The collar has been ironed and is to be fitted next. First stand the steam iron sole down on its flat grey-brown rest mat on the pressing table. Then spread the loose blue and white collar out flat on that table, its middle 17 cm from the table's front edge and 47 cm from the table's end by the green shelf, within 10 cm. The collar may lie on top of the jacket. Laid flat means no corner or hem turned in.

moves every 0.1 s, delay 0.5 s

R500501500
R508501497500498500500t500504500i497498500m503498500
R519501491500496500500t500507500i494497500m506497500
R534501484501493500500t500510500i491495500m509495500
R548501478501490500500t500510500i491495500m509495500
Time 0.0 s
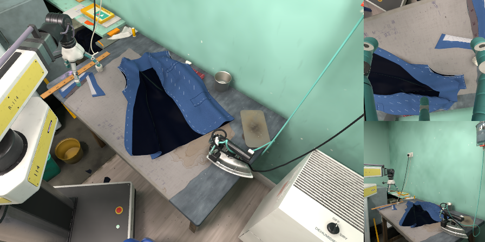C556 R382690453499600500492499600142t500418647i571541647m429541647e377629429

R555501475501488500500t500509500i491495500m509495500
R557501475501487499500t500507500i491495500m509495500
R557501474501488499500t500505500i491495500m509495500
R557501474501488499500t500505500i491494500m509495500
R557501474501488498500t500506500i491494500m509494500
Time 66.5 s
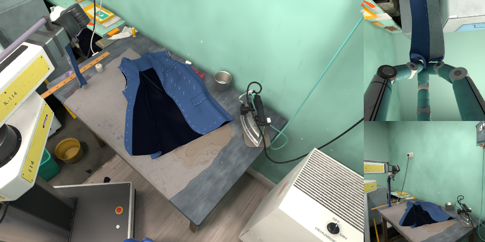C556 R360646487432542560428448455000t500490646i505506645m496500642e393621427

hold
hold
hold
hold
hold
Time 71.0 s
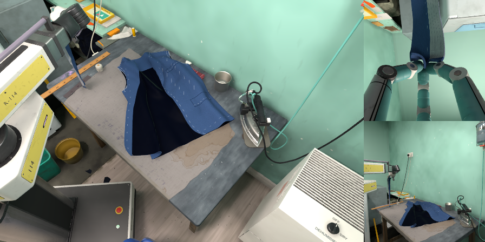C556 R360646487432542560428448455000t500490646i505506645m496500642e393621427

hold
hold
hold
hold
hold
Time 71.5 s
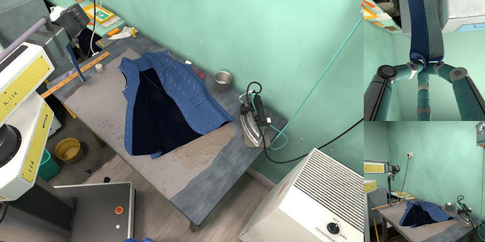C556 R360646487432542560428448455000t500490646i505506645m496500642e393621427

hold
hold
hold
hold
hold
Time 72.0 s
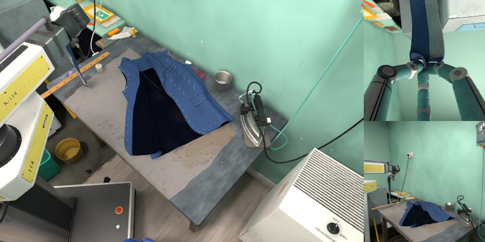C556 R360646487432542560428448455000t500490646i505506645m496500642e393621427

hold
hold
hold
hold
hold
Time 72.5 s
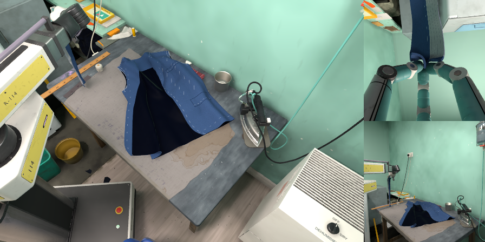C556 R360646487432542560428448455000t500490646i505506645m496500642e393621427

hold
hold
hold
hold
hold
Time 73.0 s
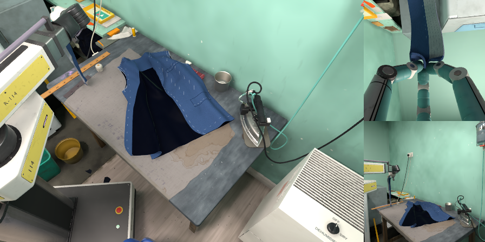C556 R360646487432542560428448455000t500490646i505506645m496500642e393621427

hold
hold
hold
hold
R500499499
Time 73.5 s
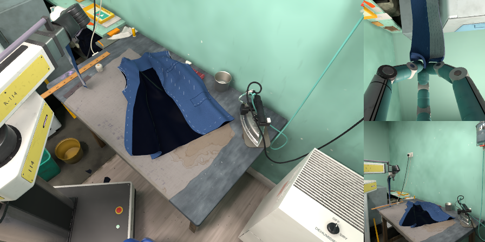C556 R360646487432542560428448455000t500490646i505506645m496500642e393621427

R500494499e500492500
R500486500e501485501
R500478500e501480500
R500473500e501478500
R500474500e501478500
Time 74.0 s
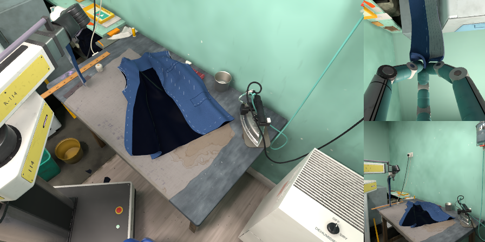C556 R360646486432542560428448455000t500490646i505506645m496500642e393621427

R500476500e501478500
R500478500e500478500
R500483500e499478501
R500492500e499487501
Re500496501
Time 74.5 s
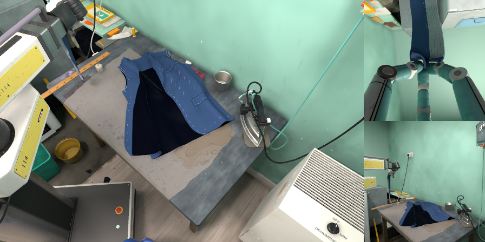C556 R360635486431540561428447454000t500490646i505506645m496500642e394610427

hold
hold
R500501499
hold
hold
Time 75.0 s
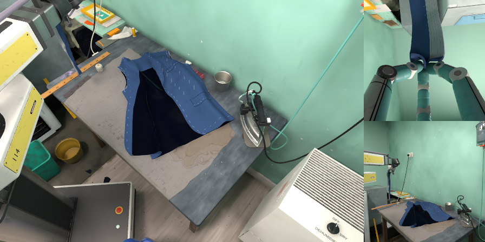C556 R360627487432542560428448455000t500490646i505506645m496500642e393602427

R501505500499501498500
R501510501497504496500
R501516502494508494500
R502521503491512492500
R503524503489516491500
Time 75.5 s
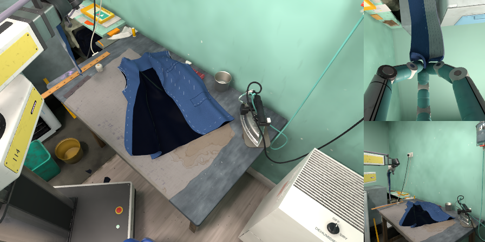C556 R360627486432542560428448455000t500490646i505506645m496500642e393602427

R503525504489519491500t500507497
R503523504490521492500
R503518504491523494500
R503513504493524497500i492492495
R503508504496524498500
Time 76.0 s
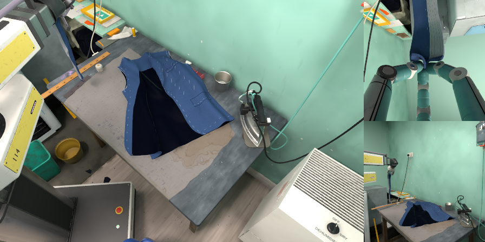C556 R362636488449557564416452475000t500490646i505506645m496500642e386601425

R502505503498524499500m505500498
R501503502500525500500t500508496
R500501501501524500500
R499501500500522500500
R499500500500519500500
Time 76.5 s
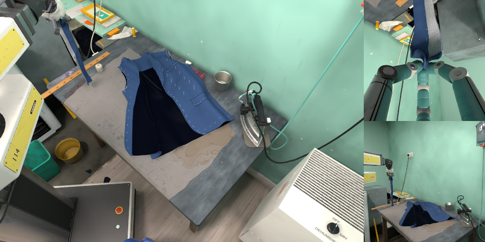C556 R365645490483571569411459519000t500490646i505506645m495500642e371602424

R500500500500516500500
R500501500500512500500
R500501500500508500500
R500502500500505500500
hold
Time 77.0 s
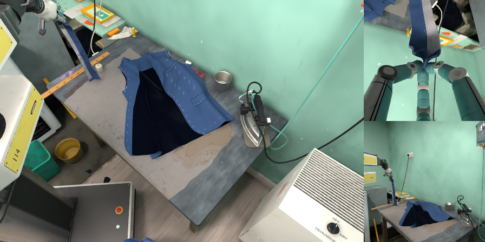C556 R365645491512571570426459553000t500490646i505506645m495500642e358602424

hold
hold
hold
R500501499
hold
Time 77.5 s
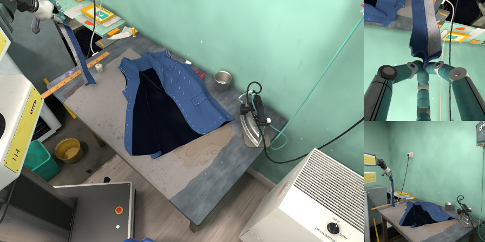C556 R365645491521571567434460563000t500490646i505506645m495500642e353602425

hold
R500502500
hold
hold
hold
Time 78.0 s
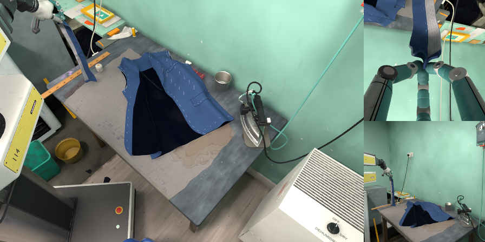C556 R365645491521571567434460563000t500490646i505506645m495500642e353602425

hold
hold
hold
hold
hold
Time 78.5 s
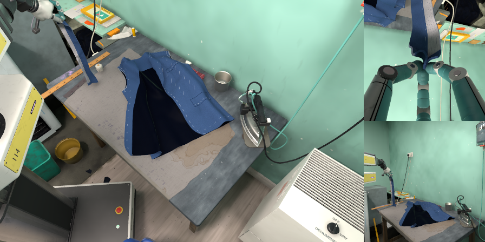C556 R365645491521571567434460563000t500490646i505506645m495500642e353602425

hold
hold
hold
hold
hold
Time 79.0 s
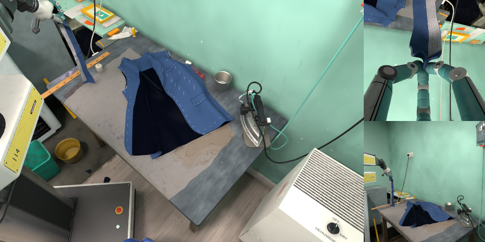C556 R365645491521571567434460563000t500490646i505506645m495500642e353602425

hold
hold
hold
hold
hold
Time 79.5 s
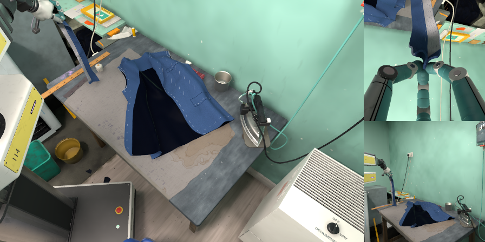C556 R365645491521571567434460563000t500490646i505506645m495500642e353602425

hold
hold
hold
hold
hold
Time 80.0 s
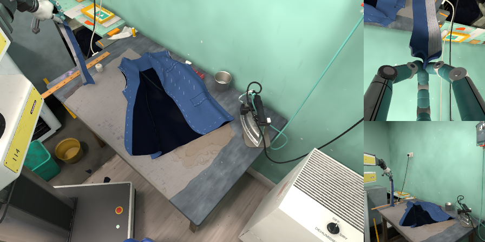C556 R365645491521571567434460563000t500490646i505506645m495500642e353602425

hold
hold
hold
hold
hold
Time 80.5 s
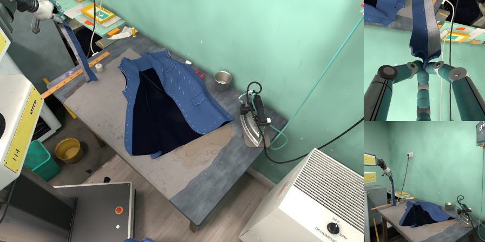C556 R365645491521571567434460563000t500490646i505506645m495500642e353602425

hold
hold
hold
hold
hold
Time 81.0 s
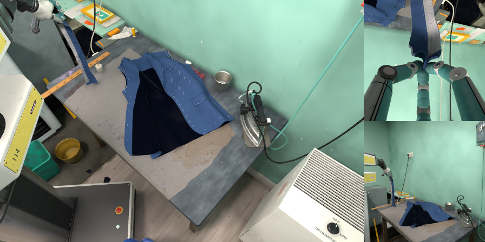C556 R365645491521571567434460563000t500490646i505506645m495500642e353602425

hold
hold
hold
hold
hold
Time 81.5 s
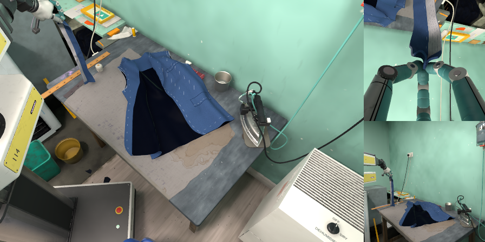C556 R365645491521571567434460563000t500490646i505506645m495500642e353602425

hold
hold
hold
hold
hold
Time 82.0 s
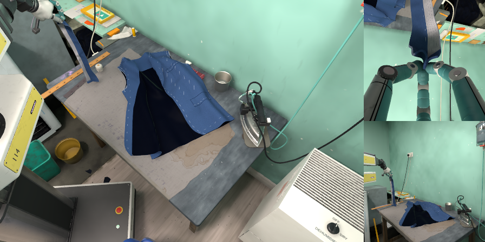C556 R365645491521571567434460563000t500490646i505506645m495500642e353602425

hold
hold
hold
hold
hold
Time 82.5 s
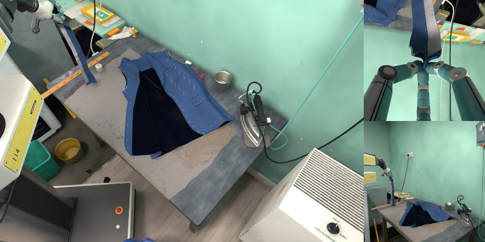C556 R365645491521571567434460563000t500490646i505506645m495500642e353602425

hold
hold
hold
hold
hold
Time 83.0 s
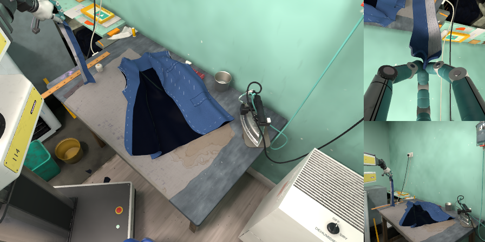C556 R365645491521571567434460563000t500490646i505506645m495500642e353602425

hold
hold
hold
hold
R500505500498500501500
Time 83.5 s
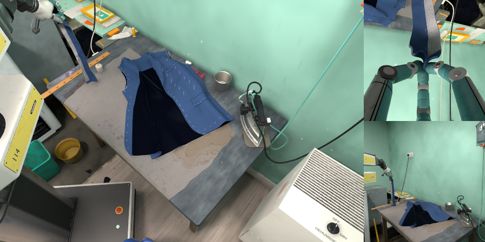C556 R365645491521571567434460563000t500490646i505506645m495500642e353602425

R500508500496500501500
R501511500494499502500
R502513499492498502500
R504515498490497503500
R505515497490496503500
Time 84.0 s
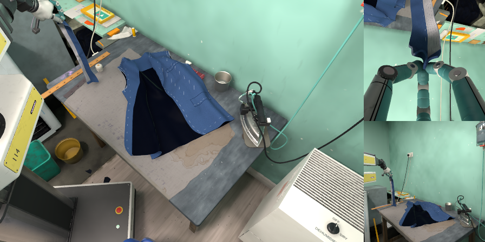C556 R365645491521572566434460564000t500490646i505506645m495500642e353602425

R507514494489495503500
R509514492489495503500
R513513489489496502500
R515513486488496502500
R518512483488495502500
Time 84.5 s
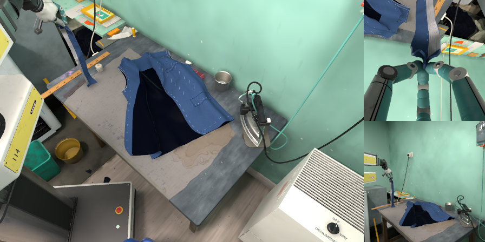C556 R367652490515582555433467566000t500490646i505506645m495500642e357602431

R519511482488495502500
R518509483489496502500
R517508485490496501500
R514506488492497501500
R509505491493498501500
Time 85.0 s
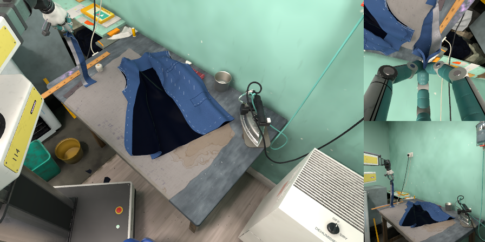C556 R374658483506592537428478566000t500490646i505506645m495500642e367602435

R504503495
R501502499498499500500
hold
hold
hold
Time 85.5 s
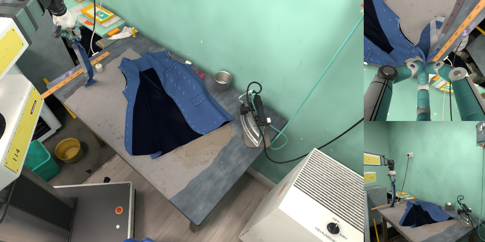C556 R381661475502598522424487564000t500490646i505506645m495500642e376602437

hold
hold
hold
hold
hold
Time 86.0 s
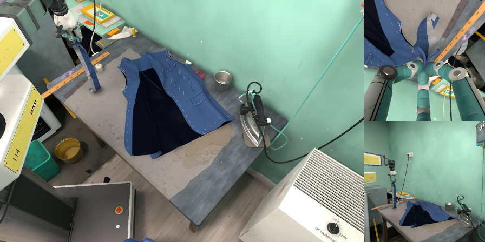C556 R382662474502598520423488563000t500490646i505506645m495500642e376602438

hold
hold
hold
hold
hold
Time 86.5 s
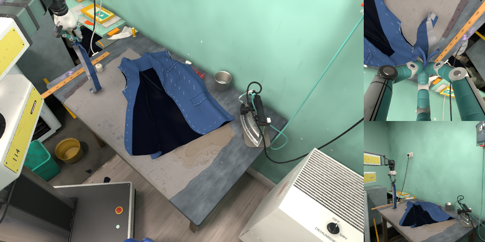C556 R382662475502598520423488563000t500490646i505506645m495500642e376602438

hold
R500502500
R500507500e500505499
R500514500e500513499
R500522500e500519500
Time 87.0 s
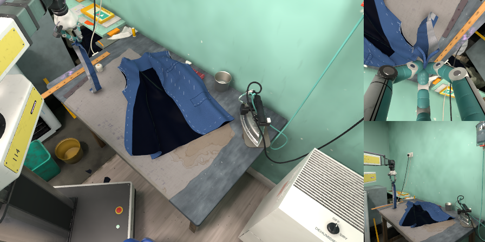C556 R382662475502598520423488563000t500490646i505506645m495500642e376602438

R500528500e500522501
R500531500e500522502
R500530500e500522501
R500529500e500522499
R500529499e500522499
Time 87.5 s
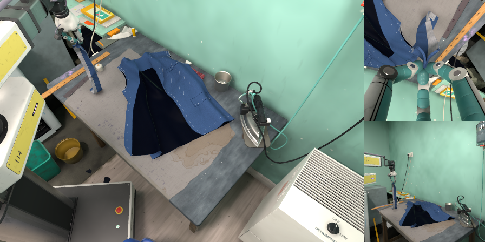C556 R382667475502598520423488563000t500490646i505506645m495500642e376607438

R500529500e500522499
R501526500e500522499
R501520500e499519497
hold
hold
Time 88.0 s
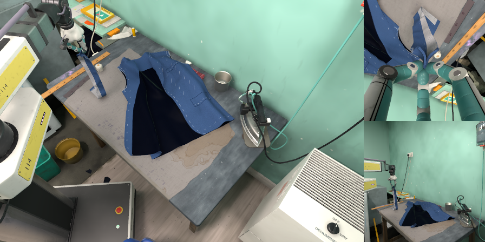C556 R382679474501598519423489563000t500490646i505506645m495500642e376619439

hold
hold
hold
hold
hold
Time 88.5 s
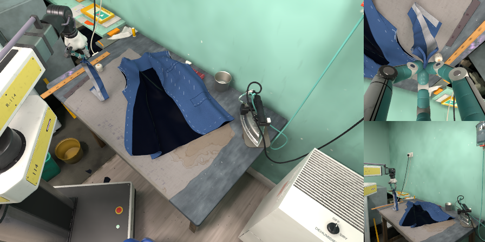C556 R382687475502598520423488563000t500490646i505506645m495500642e376627438

hold
hold
hold
hold
hold
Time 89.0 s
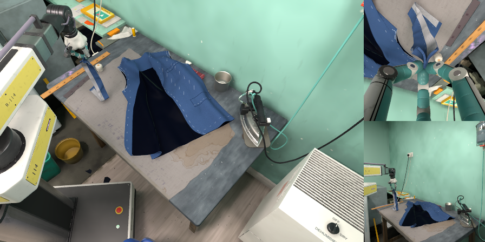C556 R382687475502598520423488563000t500490646i505506645m495500642e376627438

hold
R505502494499497500500
R512503488498494500500
R519503482496490500500
R524503478495487500500
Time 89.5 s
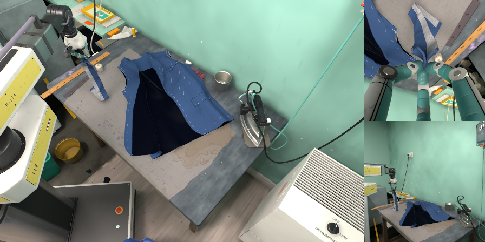C556 R382687475502598520423488563000t500490646i505506645m495500642e376627438

R525503475495485500500
R526503474495485499500
R526503475494486499500
R526503475494486499500
R525502475494485498500
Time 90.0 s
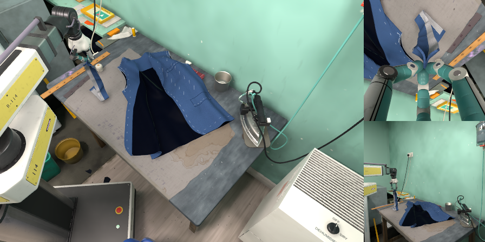C556 R389687467499599515415491552000t500490646i505506645m495500642e383627434

R524502476495486498500
R520502481496489498500
R515502486497492498500
R507501492498495499500
hold
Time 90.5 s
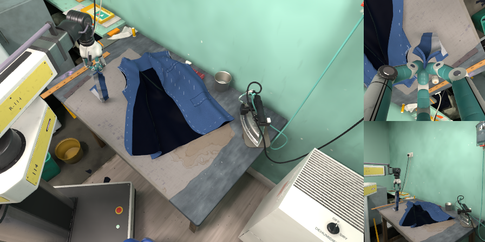C556 R403688453498600505404497527000t500490646i505506645m495500642e395627428

hold
hold
hold
hold
hold
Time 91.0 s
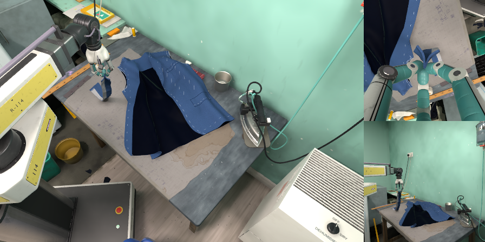C556 R410688446500600500401500514000t500490646i505506645m495500642e400627424

hold
hold
hold
hold
hold
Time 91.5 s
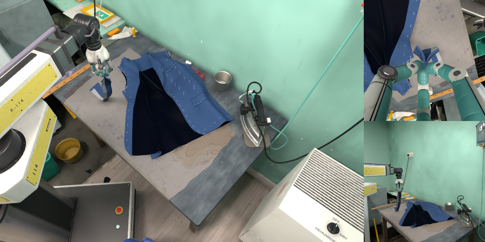C556 R410688447500600500401500514000t500490646i505506645m495500642e399627424

hold
hold
hold
hold
hold
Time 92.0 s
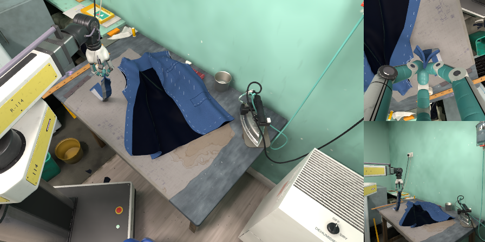C556 R410688447500600500401500514000t500490646i505506645m495500642e399627424

hold
hold
hold
hold
R500502500
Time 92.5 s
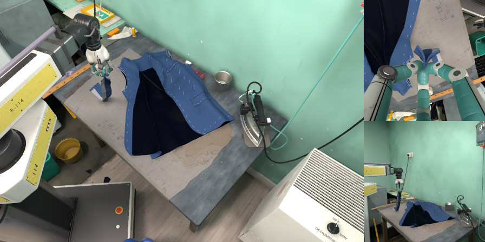C556 R410688447500600500401500514000t500490646i505506645m495500642e399627424

R500507500e500505500
R500514500e500513500
R500522500e500519500
R500528500e500522500
R500531500e500522500
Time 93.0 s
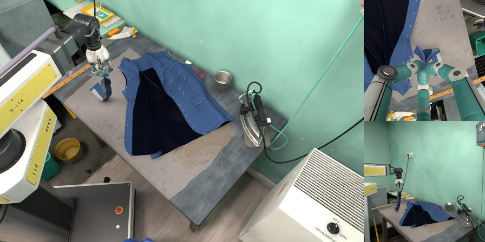C556 R410688447500600500401500514000t500490646i505506645m495500642e399627424

R500530500e500522500
R500530500e500522500
R500530500e500522500
R500530500e500522500
R500530500e500522500
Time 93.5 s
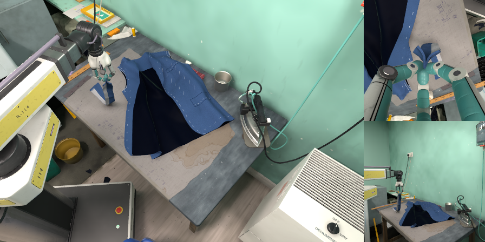C556 R410698447500600500401500514000t500490646i505506645m495500642e399637424

R500527499e500522500
R500520499e500519500
R501511500e500509500
hold
R500500500
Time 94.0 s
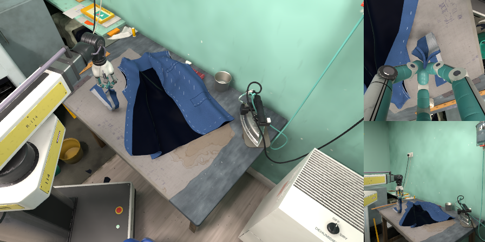C556 R410711447500600500401500514000t500490646i505506645m495500642e399649425

hold
hold
hold
R506502494500498500500
R513502487500495500500
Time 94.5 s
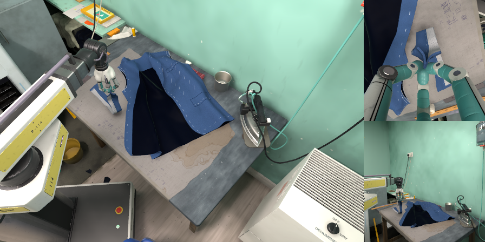C556 R410715447500600500401500514000t500490646i505506645m495500642e400654424

R520501480500492500500
R525501475500490500500
R527501472500489500500
R528502472500489500500
R528502472500489500500
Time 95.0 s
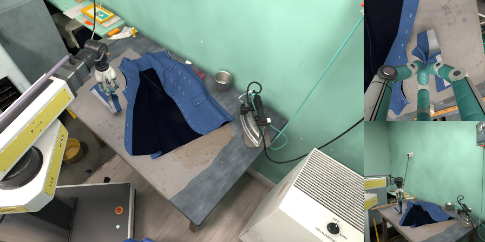C556 R413715444500600500401500511000t500490646i505506645m495500642e402654422

R527501473499490499500
R522501478499492499500
R515501485500494500500
R508502492500497500500
hold
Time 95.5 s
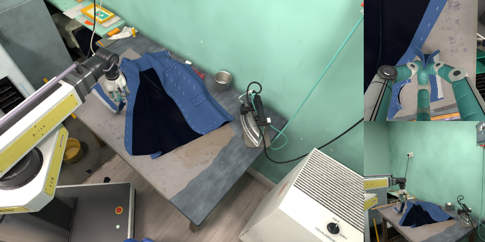C556 R427715430499600501400499491000t500490646i505506645m495500642e413654409

hold
hold
hold
hold
hold
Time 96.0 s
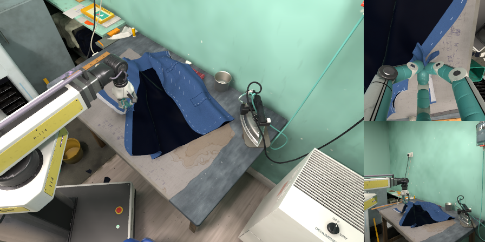C556 R434715422500600500402500482000t500490646i505506645m495501642e418654404

R500505500e500504500
R500512500e500511500
R500520500e500518500
R500526500e500522500
R500529500e500522500
